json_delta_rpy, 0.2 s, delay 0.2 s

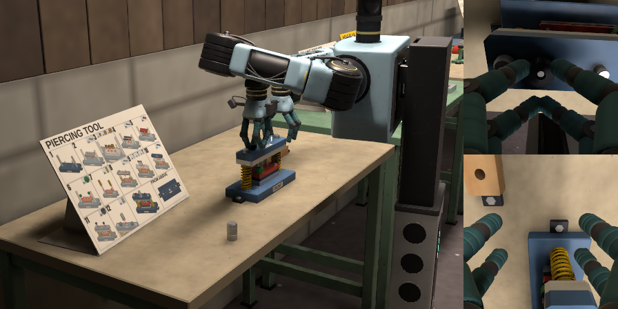R 363 -239 119, 0 0 -100, -99 16 0, 66, tips 19 -41 131, 19 41 131, -19 41 131, -19 -41 131. L 357 -5 155, -1 0 -100, -13 -99 0, 16, tips 20 16 130, 19 -16 130, -19 -5 126, -19 5 127. Base. Camera -237 1608 665, 37 -88 -30, -92 -38 -1

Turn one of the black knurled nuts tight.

{"right": {"position": {"x": 0.4, "y": -0.2, "z": -0.2}, "grip": 0.60}, "left": {"position": {"x": 0.1, "y": 1.0, "z": -0.1}, "rotation": {"roll": 0.0, "pitch": 0.0, "yaw": -4.4}, "grip": 0.00}}
